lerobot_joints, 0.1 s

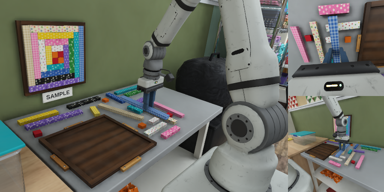R joints 13 20 124 -1 36 -16, 469 -100 75, 0 -1 -100, -7 100 -1, 24. Torso joints 443. Base. Camera -43 513 434, 61 -70 -37, -72 -69 9
{"j1.pos": 13.5, "j2.pos": 20.0, "j3.pos": 124.1, "j4.pos": -1.1, "j5.pos": 35.5, "j6.pos": -16.4, "grip.pos": 22, "t1.pos": 443.2, "forward.pos": 0.0, "left.pos": 0.0, "turn_left.pos": 0.0}

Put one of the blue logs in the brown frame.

{"j1.pos": 5.5, "j2.pos": 17.3, "j3.pos": 128.2, "j4.pos": -0.5, "j5.pos": 34.4, "j6.pos": -9.0, "grip.pos": 18, "t1.pos": 443.2, "forward.pos": 0.0, "left.pos": 0.0, "turn_left.pos": 0.0}
